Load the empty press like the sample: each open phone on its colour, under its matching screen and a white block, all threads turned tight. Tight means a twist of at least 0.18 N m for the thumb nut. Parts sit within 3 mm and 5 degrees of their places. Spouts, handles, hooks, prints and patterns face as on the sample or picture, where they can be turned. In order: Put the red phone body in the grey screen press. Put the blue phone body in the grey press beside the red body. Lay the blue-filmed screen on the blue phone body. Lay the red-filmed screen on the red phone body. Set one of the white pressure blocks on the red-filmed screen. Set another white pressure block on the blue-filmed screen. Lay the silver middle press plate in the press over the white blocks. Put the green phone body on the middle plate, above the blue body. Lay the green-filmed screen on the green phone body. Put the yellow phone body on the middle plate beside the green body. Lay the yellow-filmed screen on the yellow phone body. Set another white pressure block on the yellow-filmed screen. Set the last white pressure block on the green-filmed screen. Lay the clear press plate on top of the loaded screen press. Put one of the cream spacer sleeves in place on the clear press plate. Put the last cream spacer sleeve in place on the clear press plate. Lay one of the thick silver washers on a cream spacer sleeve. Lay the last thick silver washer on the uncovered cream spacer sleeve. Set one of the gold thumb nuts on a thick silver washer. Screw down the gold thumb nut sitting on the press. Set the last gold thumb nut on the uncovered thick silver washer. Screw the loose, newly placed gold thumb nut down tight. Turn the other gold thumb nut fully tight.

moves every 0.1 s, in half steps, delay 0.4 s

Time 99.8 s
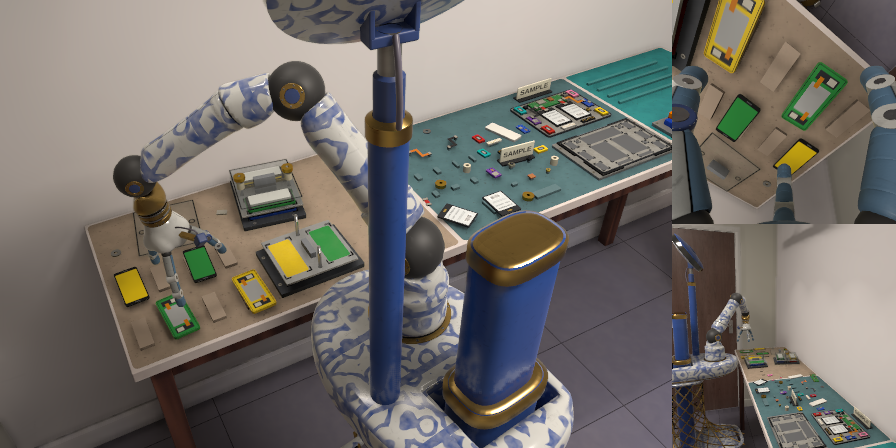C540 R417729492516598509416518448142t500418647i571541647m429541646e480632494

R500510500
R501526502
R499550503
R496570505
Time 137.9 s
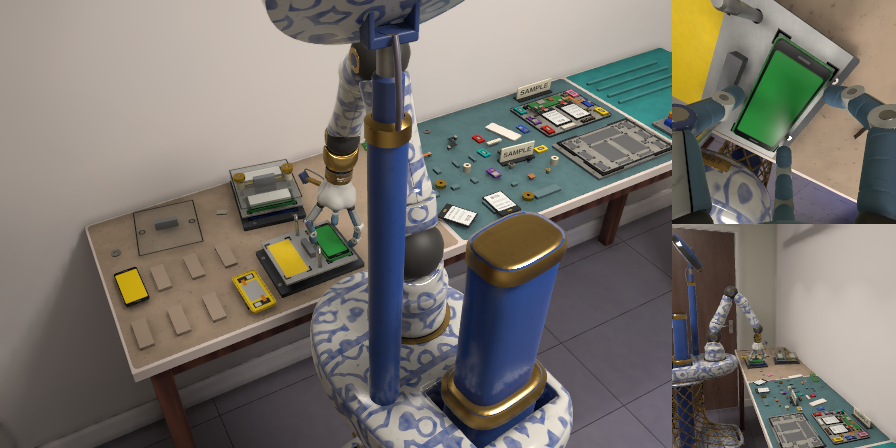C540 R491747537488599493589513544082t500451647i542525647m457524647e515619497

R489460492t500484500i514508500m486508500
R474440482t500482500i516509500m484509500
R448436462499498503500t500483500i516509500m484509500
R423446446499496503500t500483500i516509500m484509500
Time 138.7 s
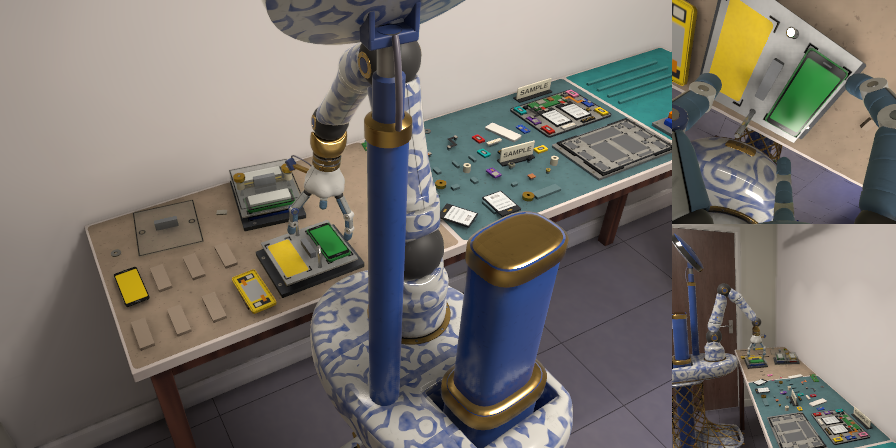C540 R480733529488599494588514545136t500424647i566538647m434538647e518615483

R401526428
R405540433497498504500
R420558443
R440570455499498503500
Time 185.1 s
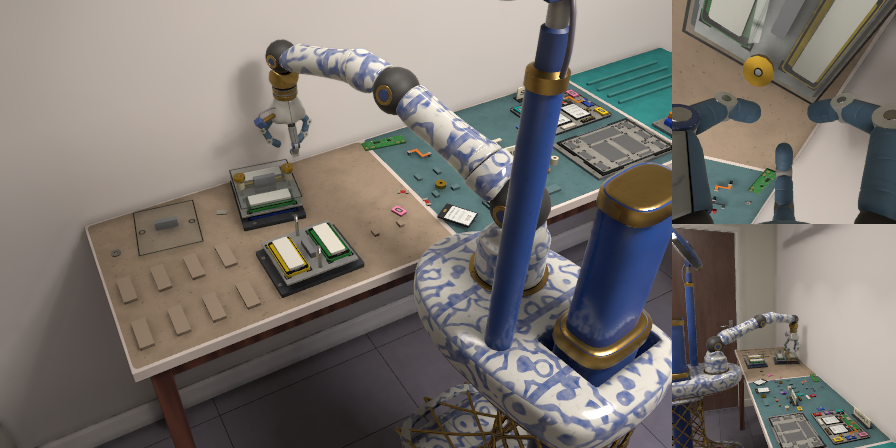C540 R460732602500600500469500595047t500469633i527516633m473516633e522666549

B508558500
B508557500
B507556500
B507554500
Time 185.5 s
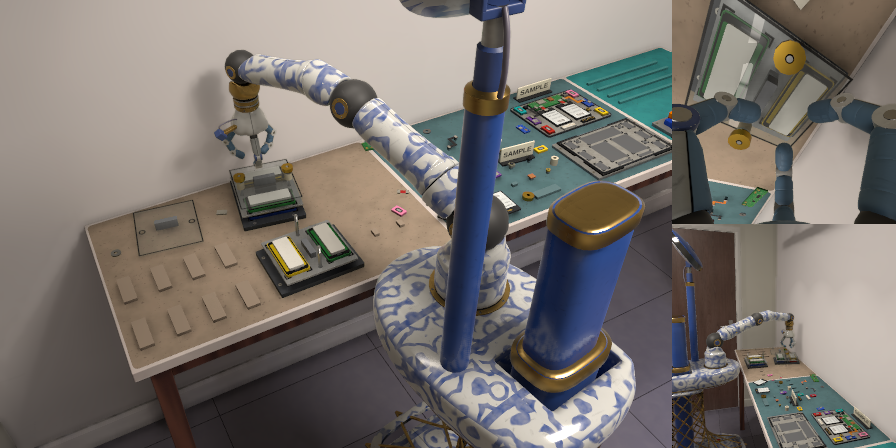C540 R437732590500600500469500595047t500469633i527516633m473516633e499666538

B507551500
B506549500
B505544500
B505539500
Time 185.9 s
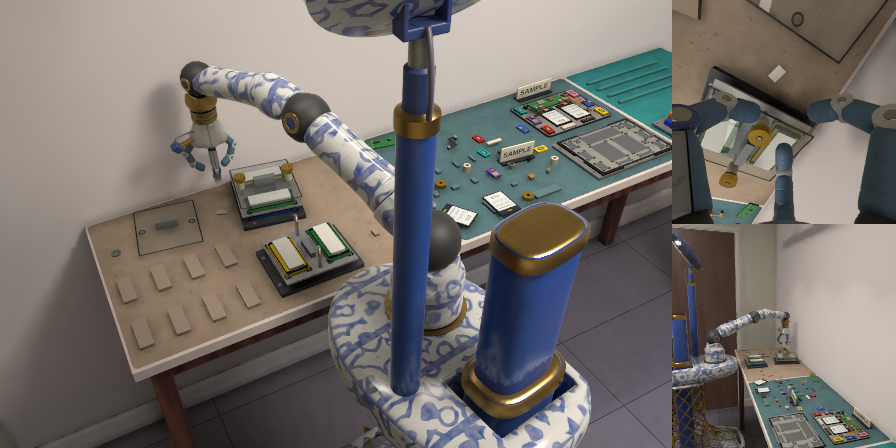C540 R414732578500600500469500595047t500469633i527516633m473516633e477666526

B505534500
B504528500
B503522500
B502515500
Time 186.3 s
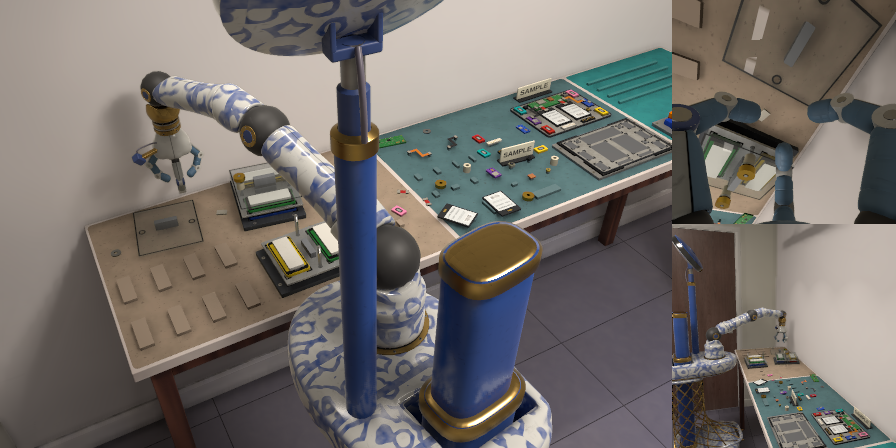C540 R396732569500600500469500595047t500469633i527516633m473516633e459666517

B501509500
hold
hold
hold
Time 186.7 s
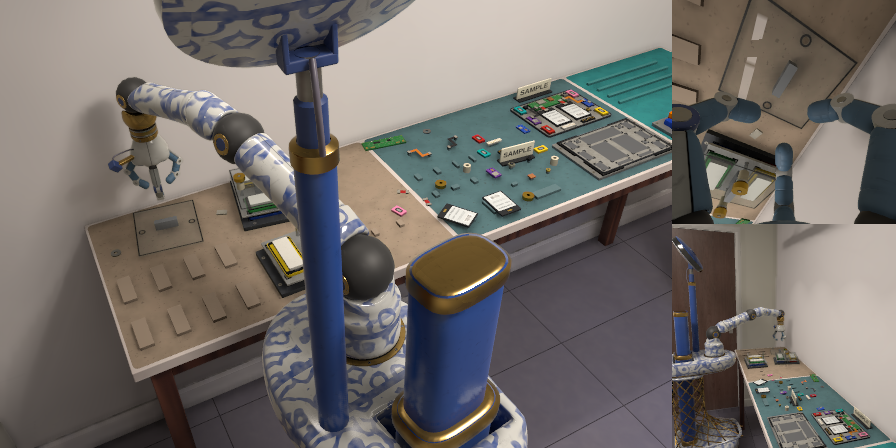C540 R387732564500600500469500595047t500469633i527516633m473516633e449666513

hold
R500516500
R501538502
R503568505
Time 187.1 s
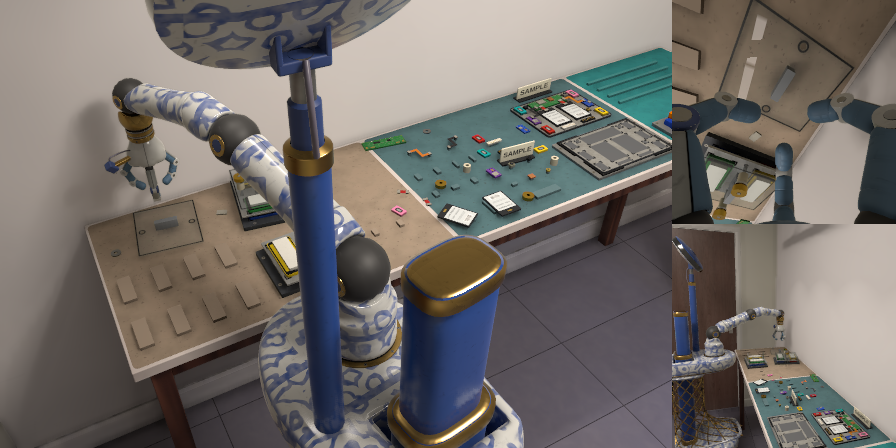C540 R387732564500600500469500595047t500469633i527516633m473516633e449666512

R502592508
R501596506
R502580504
R503552501
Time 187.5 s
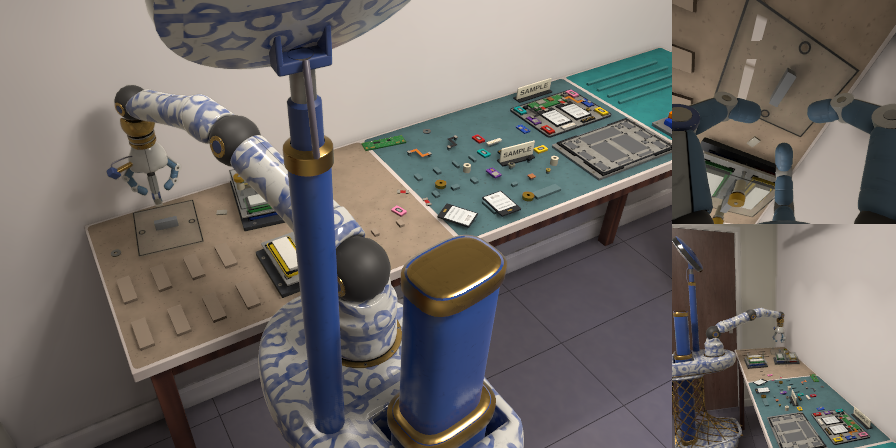C540 R387741565500600500469500595047t500469633i527516633m473516633e449668513

R500528500
R500510500500500500500
R500502500
hold
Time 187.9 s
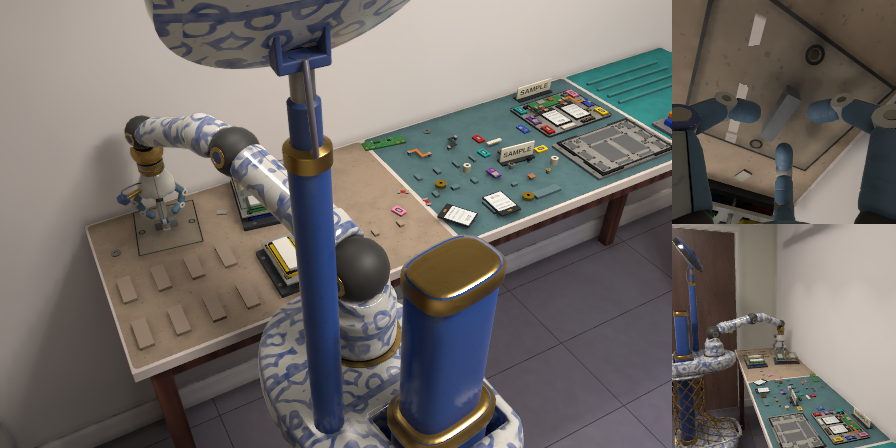C540 R387758566501600500469500595047t500469633i527516633m473516633e447676515

hold
Rt500504500i495497500m505497500
Rt500510500i490494500m510494500
Rt500510500i489494500m510494500
Rt500511500i489494500m511494500
Rt500510500i490494500m509495500
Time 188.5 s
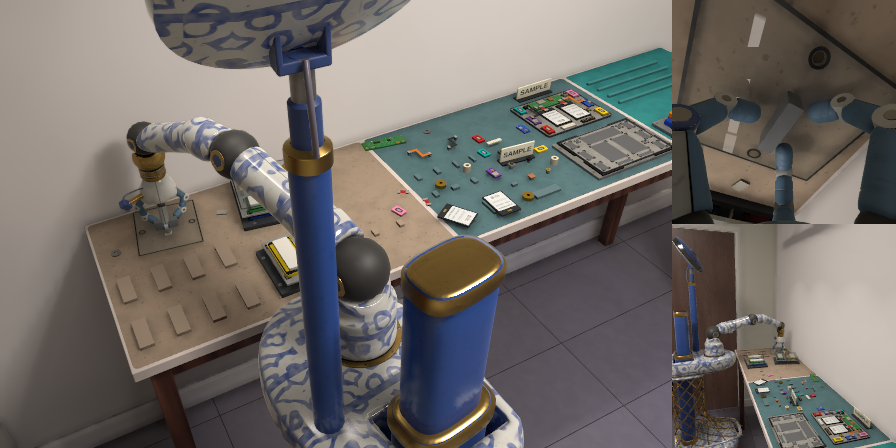C540 R387760566501600500469500595047t500469633i527516633m473516633e447676515

Rt500509500i495497500m505497500
Rt500497499i499499499m501499499
Rt500500496i494495494m506496494
Rt500504494i489492490m511492490
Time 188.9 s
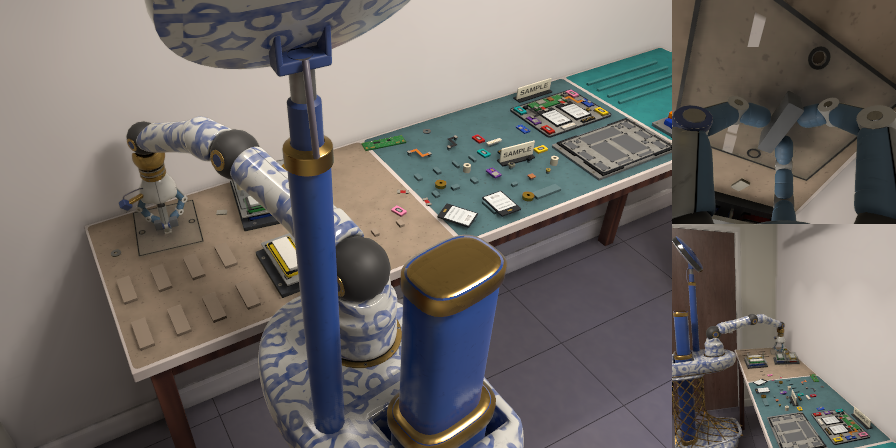C540 R387760566501600500469500595022t500481633i516509633m484509633e447676515

Rt500509493i486491489m514492489
R500494500i489493492m510493494
R500486500t500511494i492492494
R504470498500502500500i494492495m505492496
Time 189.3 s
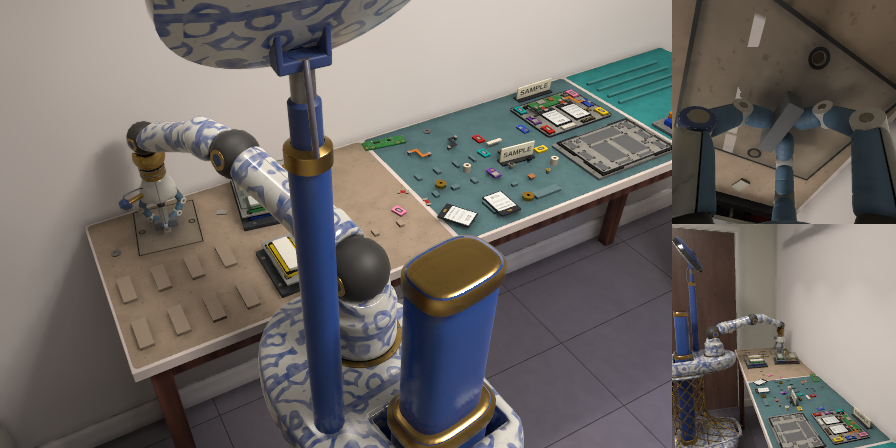C540 R387760566501600500469500595017t500481632i513508632m487508632e447677515

R509448495500504500500t500510495i491492493m508492494
R527428488500514500500
R559420475500528500500
R589426466500538500500
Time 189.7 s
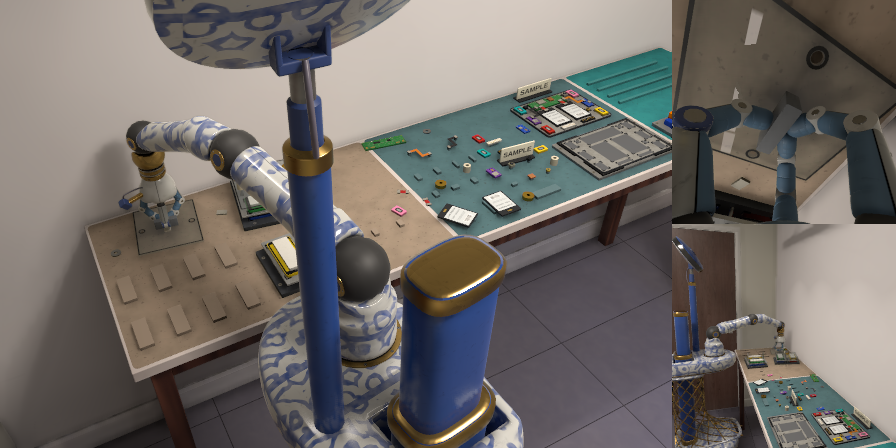C540 R387758566501600500469500595010t500481631i507507630m493507629e448674515

R605442460497546499500
R613458458497550499500
R619466455499552498500
R620474454499554498500
